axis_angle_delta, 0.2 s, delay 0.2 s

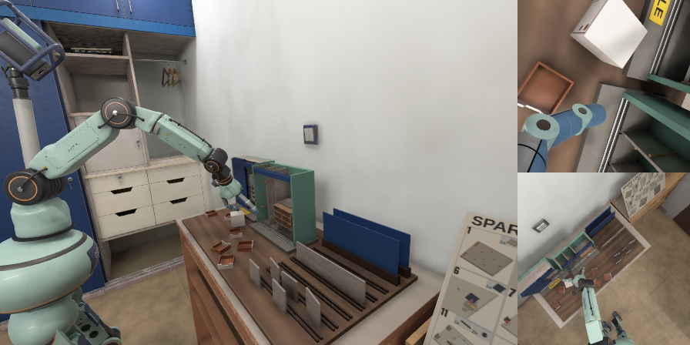R 650 -173 123, 39 22 -90, 91 -22 34, 128, tips 0 -7 146, 91 52 133, -91 52 134. Base. Camera 260 -1057 476, 48 85 -21, 86 -51 -8

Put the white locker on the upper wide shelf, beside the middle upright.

position: -1.2 6.9 -0.5; rotation: -0.79 0.25 -0.56 16.9; gripper: 12.8; thumb: 0.0 0.1 -0.1; index: 0.0 0.0 0.0; middle: -0.1 -0.1 0.0
base: 0.0 0.0 0.0
